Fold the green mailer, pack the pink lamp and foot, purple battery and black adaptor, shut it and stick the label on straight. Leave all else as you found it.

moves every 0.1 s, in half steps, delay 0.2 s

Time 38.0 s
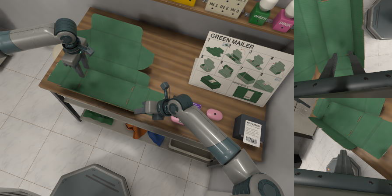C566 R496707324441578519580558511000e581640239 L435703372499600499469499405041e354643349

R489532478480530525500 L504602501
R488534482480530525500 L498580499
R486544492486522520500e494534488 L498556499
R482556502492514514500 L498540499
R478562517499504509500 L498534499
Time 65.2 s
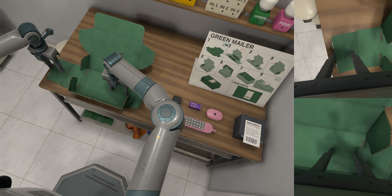C566 R473733362500600500595500468070e525647297 L386728392505600498595495468054e319665338

L552462483
L523494492
L488530504
L458562514
L448578517
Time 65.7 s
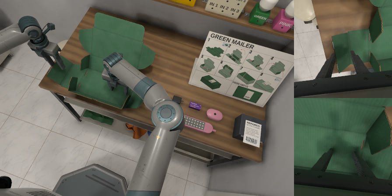C566 R473733362500600500595500468070e524648297 L391718390504600498595495468053e323661340

L465572512
L487556505
L511534495
L526514491
L530484489
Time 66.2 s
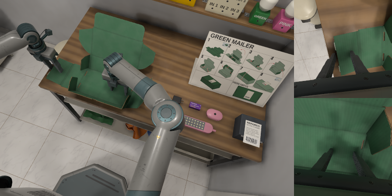C566 R473733362500600500595500468070e524647297 L385732393508600497594492467050e318666337

L530460489500500500500e513482509
L538440485e513476509
L549434483e521472515
L559442478
L569454475496500495507
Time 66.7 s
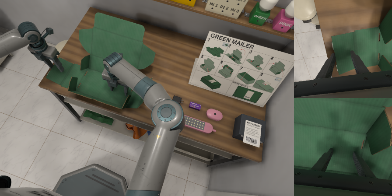C566 R473733362500600500595500468070e524647297 L388724391506600498594494468053e320663338

L572470475495500489500
L572474475494500484500
L578452472491500474500
L588424469489500468510
L607410463486500461500
